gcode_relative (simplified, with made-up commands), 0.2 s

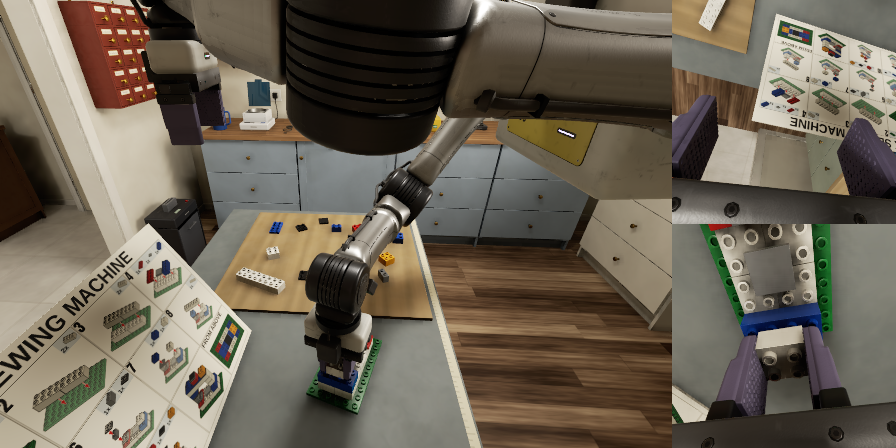R 424 161 76, 0 0 -100, -92 40 0, 31. L 614 49 442, 0 0 -100, 0 100 0, 94. Base. Camera 437 516 549, -3 -86 -50, -100 3 0

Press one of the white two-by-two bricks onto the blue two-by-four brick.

T1 G91 G1 X0.0 Y0.0 Z0.0 A0.0 B0.0 C0.0 S0.4
